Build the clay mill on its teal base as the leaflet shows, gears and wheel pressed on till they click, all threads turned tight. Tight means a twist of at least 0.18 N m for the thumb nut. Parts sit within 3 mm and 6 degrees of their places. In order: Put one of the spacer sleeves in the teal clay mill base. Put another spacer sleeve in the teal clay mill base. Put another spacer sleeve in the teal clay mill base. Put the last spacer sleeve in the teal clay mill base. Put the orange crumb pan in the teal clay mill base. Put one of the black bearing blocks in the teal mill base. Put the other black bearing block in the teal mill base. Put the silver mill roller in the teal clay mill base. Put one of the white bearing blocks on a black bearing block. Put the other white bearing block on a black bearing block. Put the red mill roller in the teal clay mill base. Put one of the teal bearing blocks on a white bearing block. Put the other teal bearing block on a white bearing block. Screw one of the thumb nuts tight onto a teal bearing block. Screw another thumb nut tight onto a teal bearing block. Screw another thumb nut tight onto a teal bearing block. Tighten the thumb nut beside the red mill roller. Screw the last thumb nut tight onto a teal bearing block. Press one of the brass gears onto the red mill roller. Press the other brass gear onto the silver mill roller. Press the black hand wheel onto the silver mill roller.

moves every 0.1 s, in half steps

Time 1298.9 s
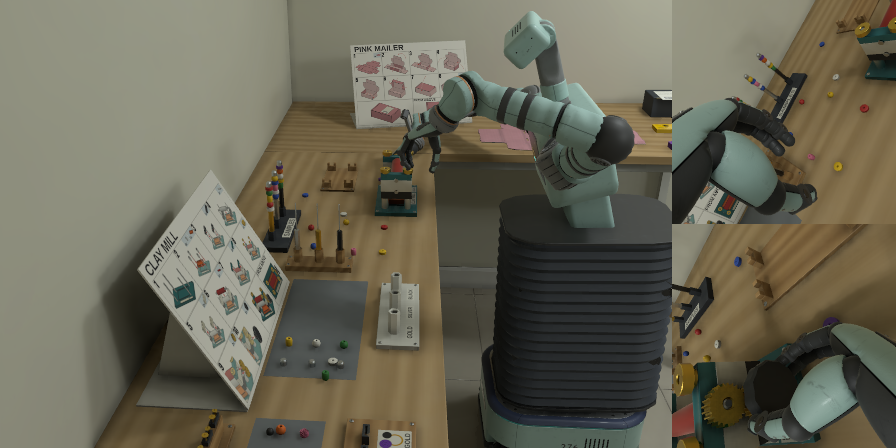C525 R541680727491501400433574506047t512509604i519568605m505569605e610663825 L545639618500600500586500450039t513486604i520435605m505434605e630611574

Rt503533492i498483497m500483496
Rt505547482i498475494m500476492
Rt506548480i498474493m500475491
R502498498t506551478i498471492m499472490
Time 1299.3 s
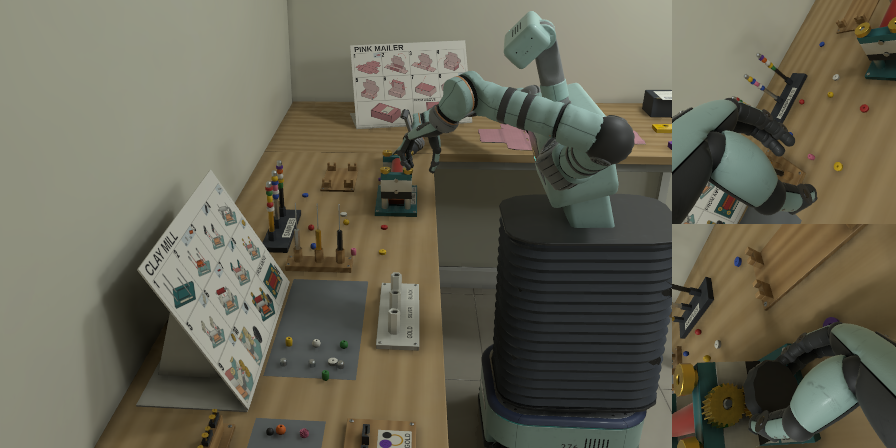C525 R541680727491501400433574506046t512510604i520568605m506568605e610663825 L545639618500600500586500450039t513486604i520435605m505434605e630611574

hold
R501498494
R502496490
R502496488t506548481i498474493m500475492
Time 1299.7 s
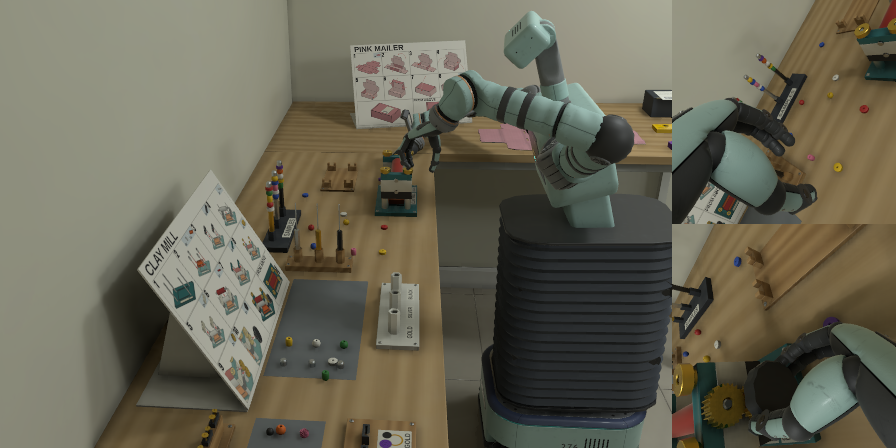C525 R541681727491501400433574507046t512509605i520567605m505568605e609663825 L545639618500600500586500450039t513486604i520435605m505434605e630611574

R501496484t506545484i498476494m500477493
R501496482t505543485i498477494m499478493
R500496480t505542486i497478495m499479494
Rt505541487i497479495
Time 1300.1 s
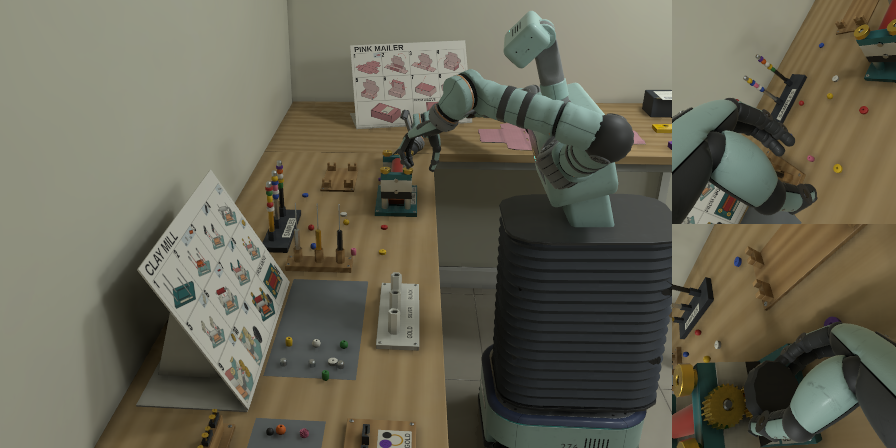C525 R541681727491501400433574507046t511508604i520567605m506567605e609664824 L546639619500600499586500450039t513486604i520435605m505434605e630611574

R502496480i498480496
Rt505545485i499478495m499478493
Rt506546483i498477495m499477492
Rt506547482
R500496478
R501496474i498476494
R501496472
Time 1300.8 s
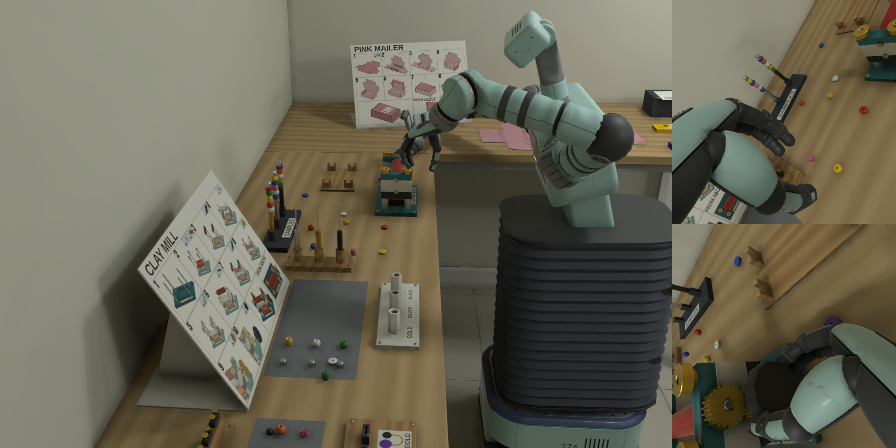C525 R541681726491501400433574507046t511508604i520566605m506567605e608664824 L546639619500600499586500450039t513486604i520435605m505434605e630611574

R502496470500500500500t506548481m499477492
R502494470
R502494470t506550480m499477492
Ri497476494m498476492
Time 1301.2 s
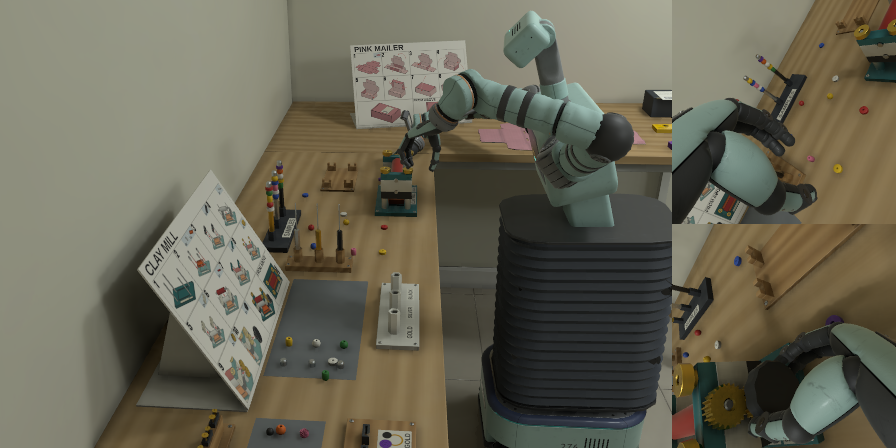C525 R541681726490501400434574507046t511508604i521566605m506566604e608664824 L546639619500600499586500450039t513486604i520435605m505434605e630611574

Rt506551480
hold
R502496480
R504496489t507550481i497477494m500477493
R505496495
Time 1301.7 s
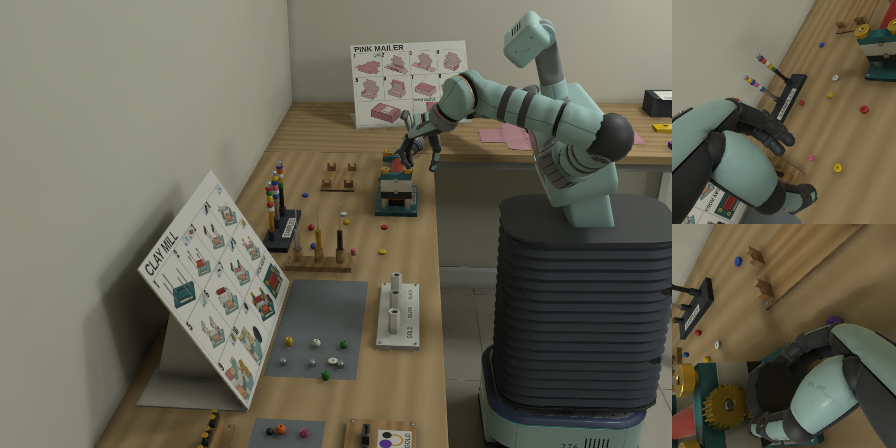C525 R541681726490501400433574507046t511508604i521566605m505567604e608664824 L546639618500600500586500450039t513486604i520435605m505434605e630611574

R504496499t506548482
R504496499
Rt506547483i497478495m499478493
hold
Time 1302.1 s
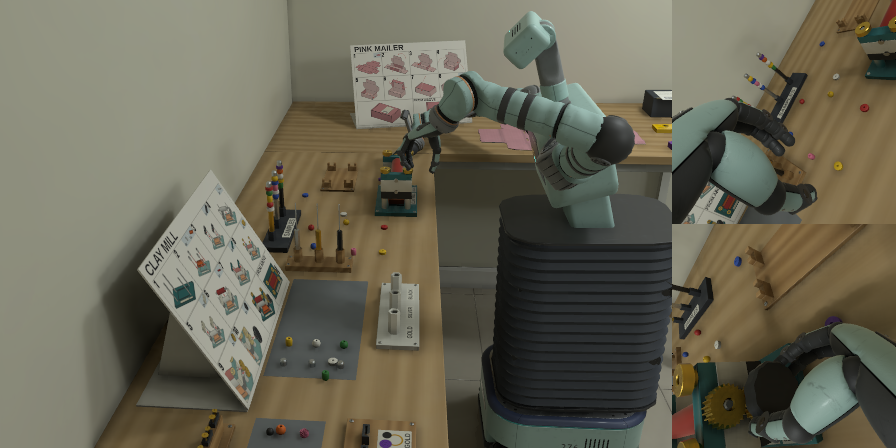C525 R541681726491501400433574507046t511508604i520566605m505567605e609663824 L545639617500600500586500450039t513486604i520435605m505434605e630611574

Ri498478495
Ri498476494m500477492
Rt504542487i499479496m501480494
Rt501519498i499491499m500491499
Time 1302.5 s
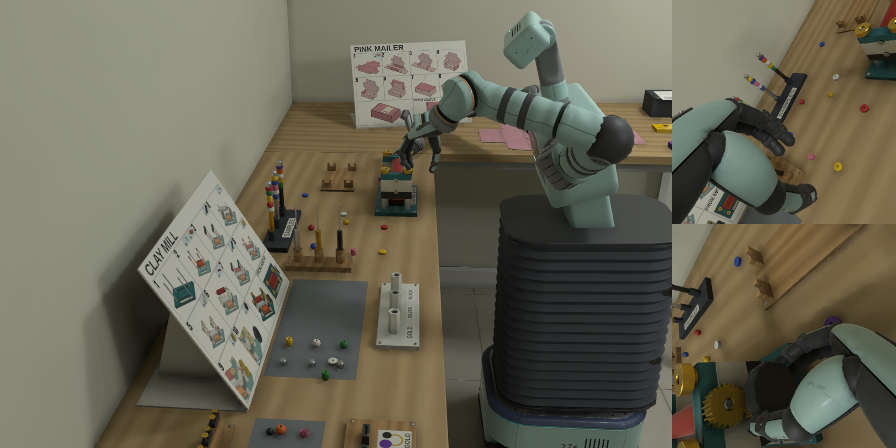C525 R541681726490501400434574507046t512508604i521566605m505567605e609663825 L545639618500600500586500450039t513486604i520435605m505434605e630611574

Rt500499500i499500500m499500500
Rt500499500i499501500m499501500
Rt500499500i500502500m499501500
Rt500499500i500502500m500502500
Rt500496499i500504500m500504500
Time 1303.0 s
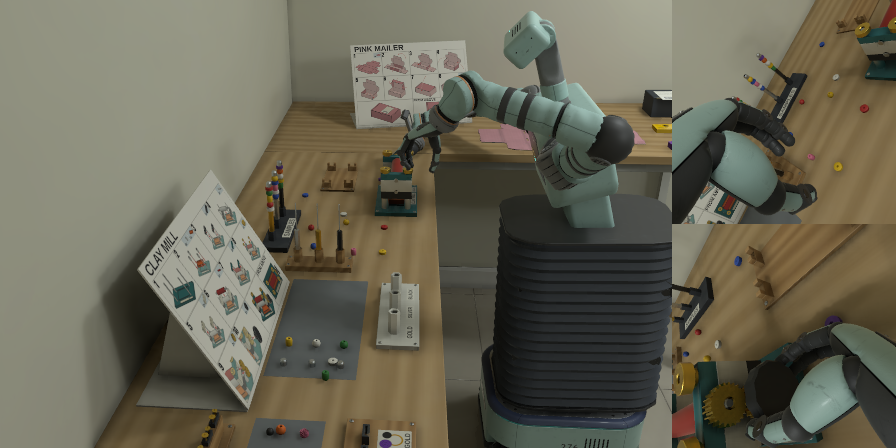C525 R541680726491501400433574507052t512505604i520570605m504570605e609663825 L546639618500600500586500450039t513486604i520435605m505434605e630611574

Rt500493499i500510500m501510500
Rt501492500i500512500m501513500
Rt501495501i500507500m501508500
Rt501499501i500501500m501501500
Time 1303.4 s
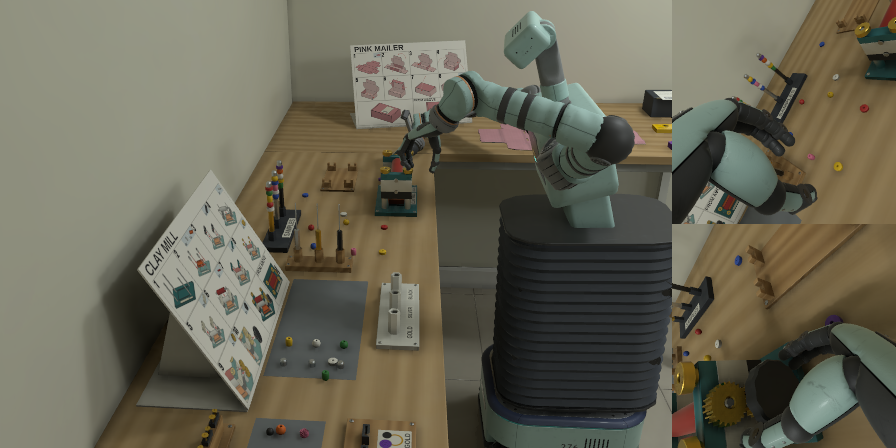C525 R541680726491501400433574507071t513497604i520581605m505582605e609663824 L545639618500600500586500450039t513486604i520435605m505434605e630611574

Rt500501500
hold
Rt500501500
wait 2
R503496515t500504500i500496500m500496500
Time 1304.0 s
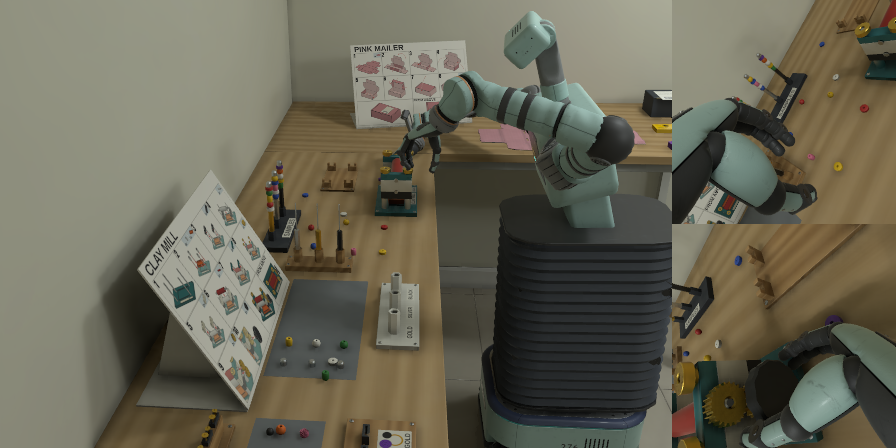C525 R541680727491501400434574507068t513499604i520580605m505580605e609663824 L545639618500600500586500450039t513486604i520435605m505434605e630611574

R505496529t500507501i500498500m500497500
R505498538t501523499i499490500m500489499
R506496544t500501500i500499500m500499500
R508490554507496503500t501516498i500490500m500491499
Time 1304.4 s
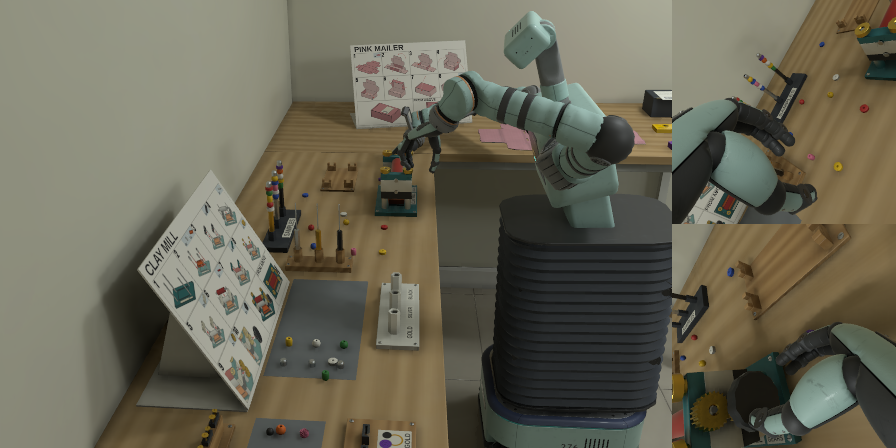C525 R542680736491501400433574507050t513511605i519573606m505573605e615659828 L546639618500600500586500450039t513486604i520435605m505434605e630611574

R511484561517494505500t499490500i501503500m500503501
R512476557525490507500m500503500
R513470551531488510500
R514466545533488510500
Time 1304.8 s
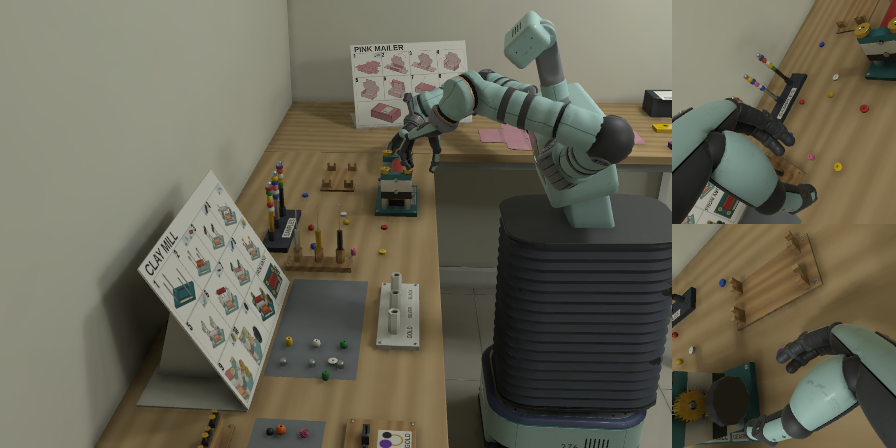C525 R545676748498521402428567516059t512504605i520575606m505575605e622649831 L546639618500600500586500450039t513486604i520435605m505434605e630611574

R514464543533486510500
R514462543533486510500
R515460541533488510500
R515460539533488508500
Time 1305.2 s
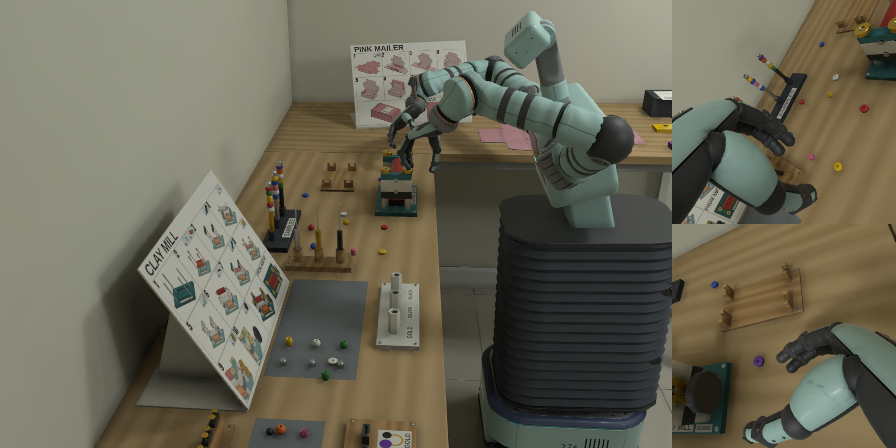C525 R548669758504545411422557525060t512503605i520576606m505575605e627639832 L545639618500600500586500450039t513486604i520435605m505434605e630611574

R515462537531488508500
R510476522519492506500
R505490507
hold
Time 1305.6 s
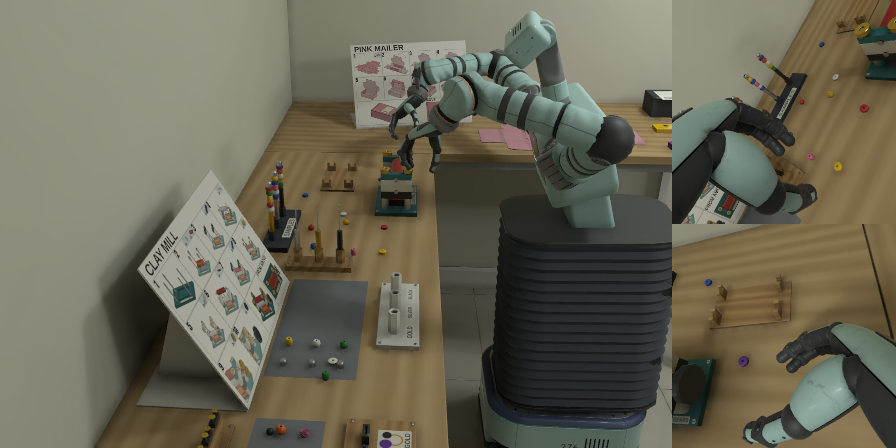C525 R549665762507555417419551527060t512503605i520576606m505575605e629634832 L546639618500600500586500450039t513486604i520435605m505434605e630611574

hold
hold
hold
hold
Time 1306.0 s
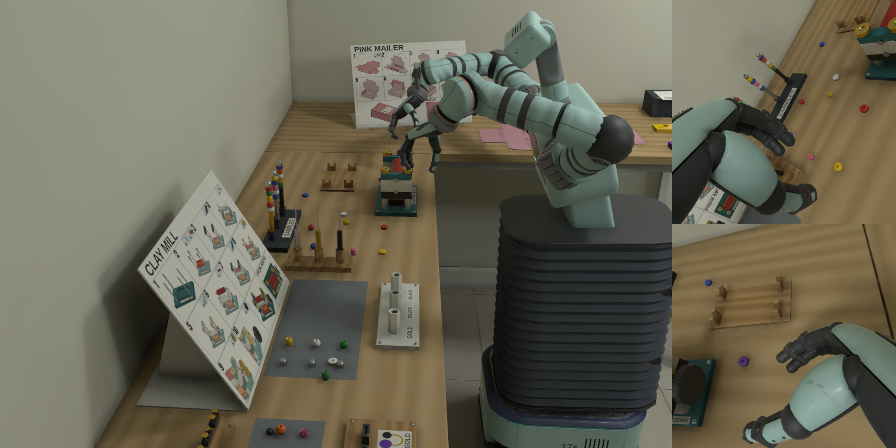C525 R549665762507555417419551527060t512503605i520576606m505575605e629634832 L546639618500600500586500450039t513486604i520435605m505434605e630611574

hold
hold
hold
hold
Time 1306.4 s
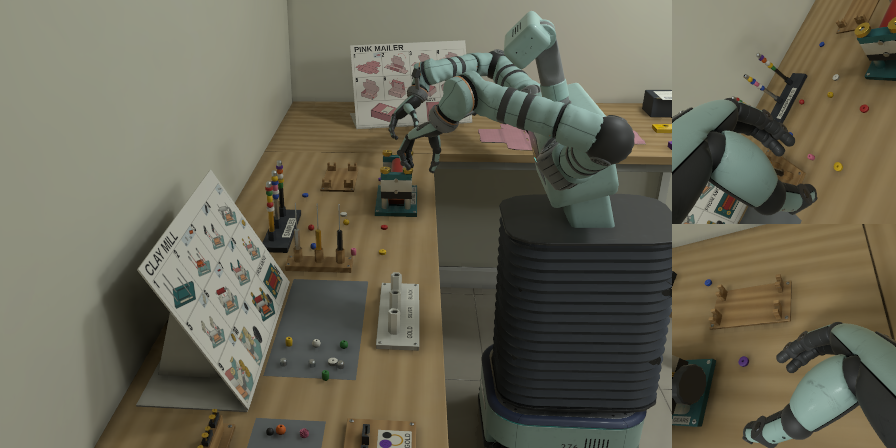C525 R549665762507555417419551527060t512503605i520576606m505575605e629634832 L545639618500600500586500450039t513486604i520435605m505434605e630611574

done
